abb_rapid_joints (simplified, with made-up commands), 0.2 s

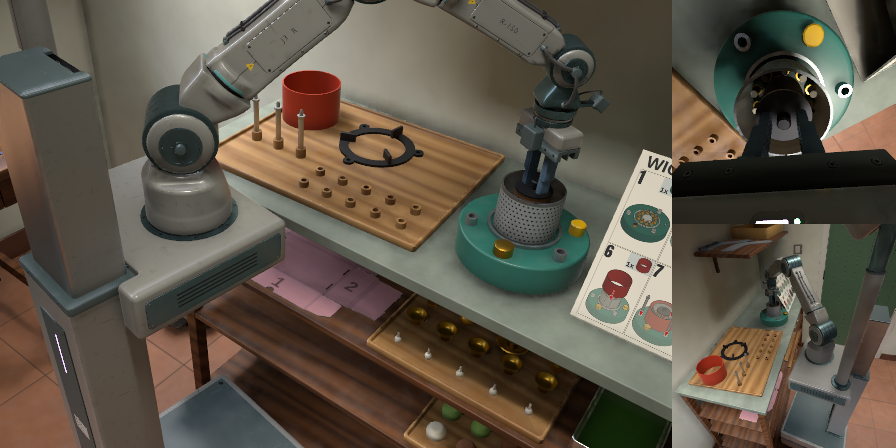R joints 36 42 -7 77 5 61 -22, 524 -390 171, 0 0 -100, -36 -93 0, 28. Torso joints 586. Base. Camera -450 -823 786, 59 55 -59, 71 -71 4
MoveAbsJ [35.6,42.3,-7.1,77.2,5.2,60.8,-22.1], v10, fine, tool0;
g_MoveTo 27.8;
Set_torso [586.0];
Set_base [0.0,0.0,0.0];

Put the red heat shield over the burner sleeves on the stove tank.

MoveAbsJ [35.6,41.4,-7.2,76.6,5.1,62.4,-22.1], v20, fine, tool0;
